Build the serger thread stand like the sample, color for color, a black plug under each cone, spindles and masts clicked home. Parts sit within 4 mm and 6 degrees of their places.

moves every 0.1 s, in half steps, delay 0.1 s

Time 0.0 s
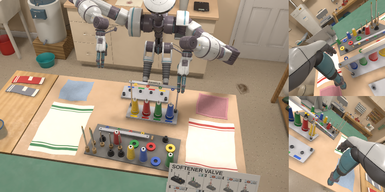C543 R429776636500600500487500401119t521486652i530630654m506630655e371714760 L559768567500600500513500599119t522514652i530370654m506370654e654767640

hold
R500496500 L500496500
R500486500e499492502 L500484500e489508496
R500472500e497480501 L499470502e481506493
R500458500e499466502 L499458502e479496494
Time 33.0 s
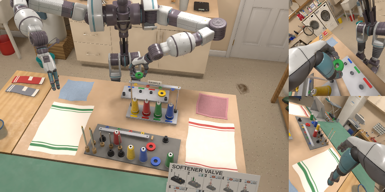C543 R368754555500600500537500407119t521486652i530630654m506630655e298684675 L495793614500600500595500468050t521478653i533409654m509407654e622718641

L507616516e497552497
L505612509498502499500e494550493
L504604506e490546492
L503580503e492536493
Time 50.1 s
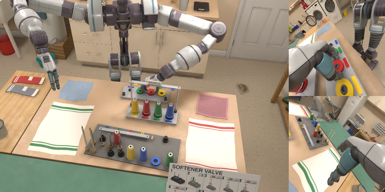C543 R368755555500600500537500407119t521486652i530630654m506630655e298684675 L515829613501600502599499483057t522485653i534407655m509406654e629732658

Lt500501500m500490501
Lt499501500m500491501
Lm500491501
L497494501m500491501
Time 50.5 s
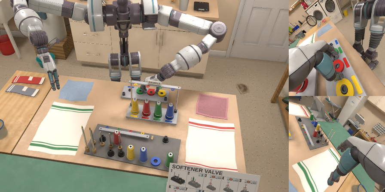C543 R368755555500600500537500407119t521486652i530630654m506630655e298684675 L515828613501600502599500483062t522485653i534401655m509403654e629732658

L497480501
L497452501501500498500
L496422499500498500500t500499500e508466514
L497398497500494500500t500498500m501499501e510456519
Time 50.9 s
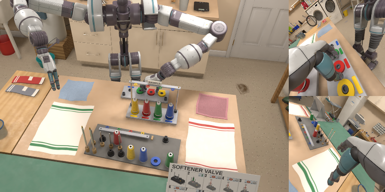C543 R368755555500600500537500407119t521486652i530630654m506630655e298684675 L515822613501600502599499484067t521486653i534401655m509395655e630728660

L498390493500490500500m500505500
L498390493502486501500m500506500
L496386488500482500500t500499500
L496388483500478500500e505462519
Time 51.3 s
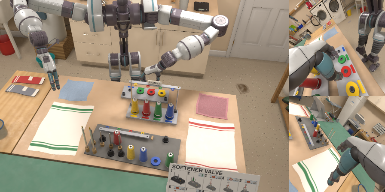C543 R367755555500600500537500407119t521486652i530630654m506630655e298684675 L515802612501600501599499490064t521484653i534401655m509398655e632722664

L494388478500476500500e503460514
L492390471502474501500e499462504
L489390463502474501500e498464495
L486400454502474501500e495466481
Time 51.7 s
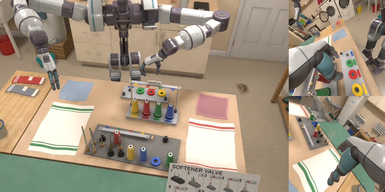C543 R368754555500600500537500407119t521486652i530630654m506630655e298683675 L514779608501600501600499507063t522484653i534401655m509400655e633714668

L484404442500474500500e490462470
L481418428500474500500e483464455
L476432413497476501500e475460443
L473456404499476502500
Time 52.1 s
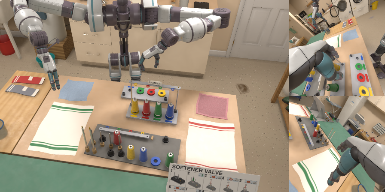C543 R368754555500600500537500407119t521486652i530630654m506630655e298683675 L510757594500600502596499527063t522484653i534401655m509400655e629705658

L471478394500474500500
L472498390498474499500
L475508389498474499500e461484429
L479514389497474501500e461484435
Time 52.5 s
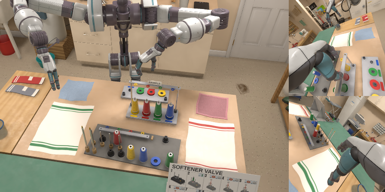C543 R367755555500600500537500407119t521486652i530630654m506630655e298684675 L505753576500600502591499542063t522484653i534401655m509400655e623701646

L484518388497474501500e460488437
L487524390496476499500e461496440
L491532391496476499500e462498444
L497536392496474499500
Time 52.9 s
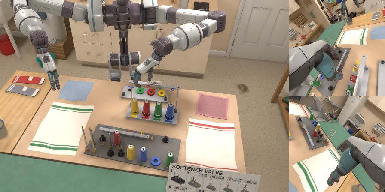C543 R368755555500600500537500407119t521486652i530630654m506630655e298683675 L501756553500600502582499558063t522484653i534401655m509400655e615699633

L504542392496474499500
L507548393496474499500e463514451
L512552397498474499500e461514452
L515554401498474499500e463516458
